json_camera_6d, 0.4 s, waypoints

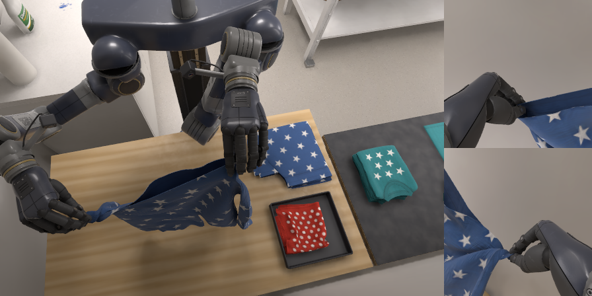R -291 145 543, 50 64 58, 41 42 -81, 0, tips 15 41 125, 22 52 126, 9 53 127, -13 47 122, -28 49 109. L 22 35 471, 3 95 32, 5 -32 94, 0, tips 15 -42 124, 22 -51 126, 4 -47 125, -13 -47 122, -28 -49 110. Base. Camera 1852, 1 -40 -92
{"right": {"position": [-0.291, 0.145, 0.543], "rotation": [0.761, -0.646, 0.050, 0.409, 0.419, -0.810], "gripper": 0.000, "thumb": [0.015, 0.041, 0.125], "index": [0.022, 0.052, 0.126], "middle": [0.009, 0.053, 0.127], "ring": [-0.013, 0.047, 0.122], "little": [-0.028, 0.049, 0.109]}, "left": {"position": [0.022, 0.035, 0.471], "rotation": [-0.998, 0.016, 0.053, 0.046, -0.324, 0.945], "gripper": 0.000, "thumb": [0.015, -0.042, 0.124], "index": [0.022, -0.051, 0.126], "middle": [0.004, -0.047, 0.125], "ring": [-0.013, -0.047, 0.122], "little": [-0.028, -0.049, 0.110]}, "base": [0.000, 0.000, 0.000]}

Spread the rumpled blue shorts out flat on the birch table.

{"right": {"position": [-0.276, 0.160, 0.580], "rotation": [0.697, -0.704, -0.137, 0.397, 0.537, -0.745], "gripper": 0.000, "thumb": [0.021, 0.082, 0.100], "index": [0.018, 0.027, 0.113], "middle": [0.005, 0.039, 0.119], "ring": [-0.013, 0.047, 0.122], "little": [-0.028, 0.049, 0.109]}, "left": {"position": [0.008, 0.031, 0.447], "rotation": [-0.993, 0.108, 0.054, 0.020, -0.288, 0.957], "gripper": 0.001, "thumb": [0.021, -0.081, 0.100], "index": [0.018, -0.026, 0.113], "middle": [0.005, -0.035, 0.118], "ring": [-0.013, -0.048, 0.121], "little": [-0.027, -0.050, 0.110]}, "base": [-0.001, 0.000, 0.000]}
